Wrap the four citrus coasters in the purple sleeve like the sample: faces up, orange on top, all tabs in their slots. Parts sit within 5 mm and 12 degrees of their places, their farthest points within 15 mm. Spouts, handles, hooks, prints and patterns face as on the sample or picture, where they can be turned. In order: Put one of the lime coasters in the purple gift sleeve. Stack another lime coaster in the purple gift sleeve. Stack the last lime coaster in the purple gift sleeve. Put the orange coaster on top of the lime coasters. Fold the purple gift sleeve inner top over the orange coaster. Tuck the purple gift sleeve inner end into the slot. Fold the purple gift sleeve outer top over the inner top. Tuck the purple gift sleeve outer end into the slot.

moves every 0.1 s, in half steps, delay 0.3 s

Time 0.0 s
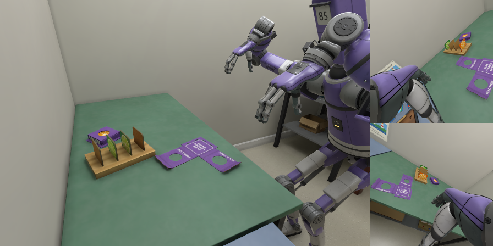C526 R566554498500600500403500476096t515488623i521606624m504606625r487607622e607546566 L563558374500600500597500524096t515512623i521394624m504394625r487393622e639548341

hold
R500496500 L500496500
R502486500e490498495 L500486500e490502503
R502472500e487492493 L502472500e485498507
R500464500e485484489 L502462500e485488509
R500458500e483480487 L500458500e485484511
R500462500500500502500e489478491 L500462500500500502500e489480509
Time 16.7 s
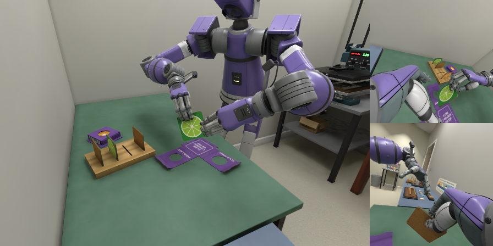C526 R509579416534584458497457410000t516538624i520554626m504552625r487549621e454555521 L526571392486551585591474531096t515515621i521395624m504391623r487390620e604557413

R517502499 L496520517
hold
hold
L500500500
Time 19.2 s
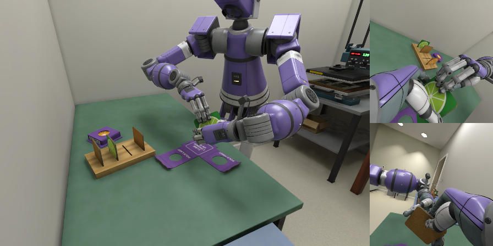C526 R519579414540580456509449415000t516537624i521553626m504552625r487549621e456557518 L522588412499533594593467513096t515510624i520398625m504394625r487399621e601566418

hold
Lt500490502r500502500
hold
hold
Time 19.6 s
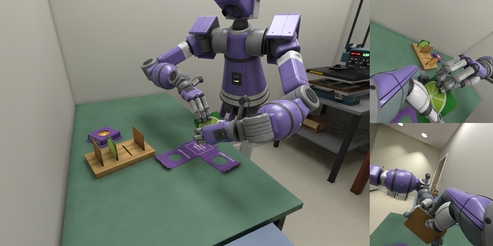C526 R519579414540580456509449415000t515537625i521553626m504552625r487550622e456557518 L522588412499533594593467513092t515508624i521400625m504401625r488400621e601566418

R500502500t500504499i500497499m500499500r500499500 L500500503
R499504502t500499500i500499500m500500501r500501500 L499502504
R499506504i500501500m500501500 L499506504
R498506506t500498500i500502500m500502500r500502500 L499506507
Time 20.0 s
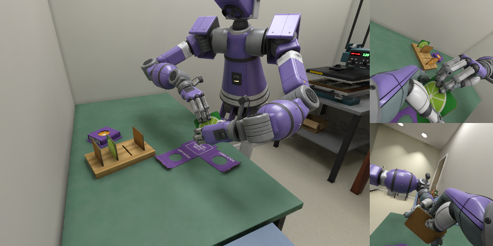C526 R519580414540580456509449415001t516537625i521553626m504552626r487550622e456557518 L522588412499533594593467513092t515508624i520400625m504401625r487400621e601566418

R495500509t500498500i500503500m500503500r500503500 L499506507
R492492512t500497500i500503500m500504500r500503500 L499506504
R486476517t500493500i500509500m500510500r500511500 L499506504
R479462519502502501500t499492499i500511499m500512499r500510499 L499504504497500500500
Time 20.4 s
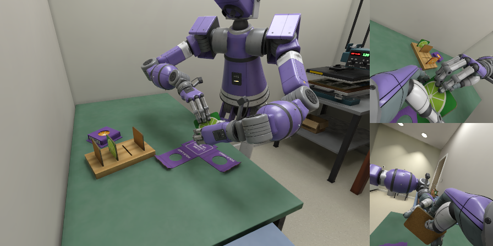C526 R518580416540580456509449415006t516534625i521556626m504554626r487552622e456557520 L522589413499533594593467513092t515508624i521401625m504401625r487401621e601567419

R463468516504508501500t499495500r500509500 L499506507491498498500
R447480510508514499500i500504500r500507500 L498510514484496497500
R431498504513522500500i500501500 L496516520477494496500t501491502r500503501
R420512498517528501500 L494518526471492497500
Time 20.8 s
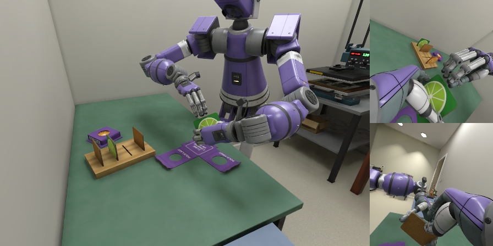C526 R513574419539581456507450414023t515527624i521565625m504565625r487562621e452552524 L522591414499536593593467514092t515508624i521401625m504402625r487401621e602568419

R415520496519530503500 L495520530467492496500
R416520494519530503500 L495520530466492497500r500501500
R416522494520532501500 L494522532466492497500
R413522494519532503500 L493522530467490496500
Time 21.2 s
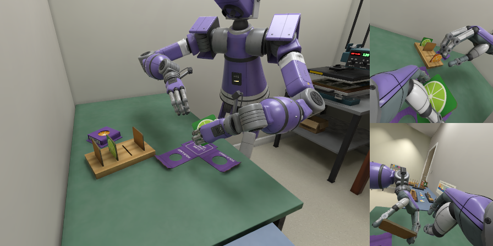C526 R494577419529587460487462408025t515527625i521566625m503567625r487567621e450548529 L521596420495558581591468528092t515508624i521401625m504402625r487401622e610570421

R413522494519532503500 L494522532469490497500
R414522493519530503500 L495520530469492497500
R414522493519530503500 L494522532467492496500
R414522493519532503500 L493524530467492496500
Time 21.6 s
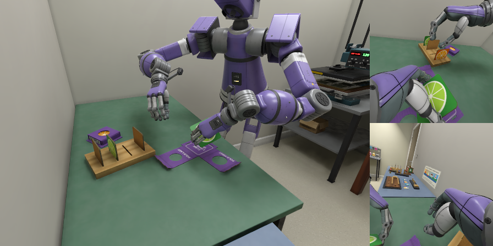C526 R474582418519593468465476409025t515527625i521566625m503567625r487567621e450547528 L519602427492577564588475541092t515508624i521401625m504402625r487401621e616571423

R414522493519532503500e499490473 L493524533467492496500
R414520493519532503500 L493524533467492496500
R411522493519532503500 L493524533467492496500
R416522494517530504500 L493522530467492496500
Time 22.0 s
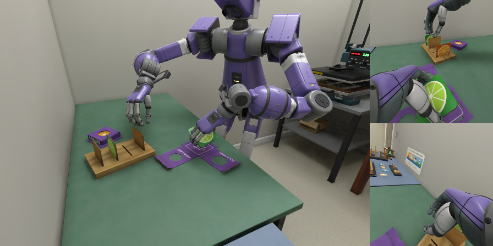C526 R455587417511597478445488418025t515527625i521566625m503567625r487567621e450545524 L518607433492590542584484552092t515508624i521401625m504402625r487401621e617574425

R419520494517528504500 L494522529467492496500
R426518495516526503500 L494520526471494497500
R444514495512520502500 L496516520479496497500e481512516
R461512496509514502500 L496510515484496497500e487508510
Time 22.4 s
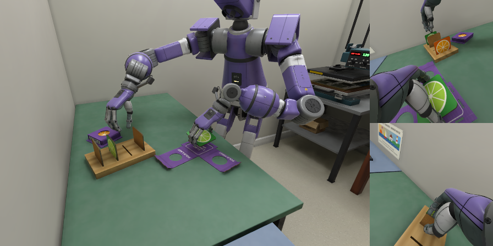C526 R438591416506599489429496429025t515527625i521566625m503567625r487567621e451544515 L516612438492598520580494559092t515508624i521401625m504402625r487401621e613579429

R481504497 L498506506t500492502
R496502499502502501500 L500504503
hold
hold
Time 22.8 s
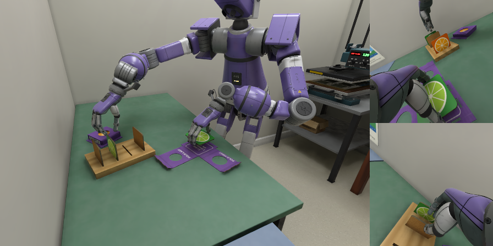C526 R429594416505600495422501437025t515527625i521566625m503567625r487567621e453543510 L515615441494599508579500562092t515508624i521401625m504402625r487401621e610582432

R500510500 L498508499500502500500
R500522500 L498516499
R502534501 L500526500500504500500
R500540500t500505499i500498500m501498500r500497500 L500530500
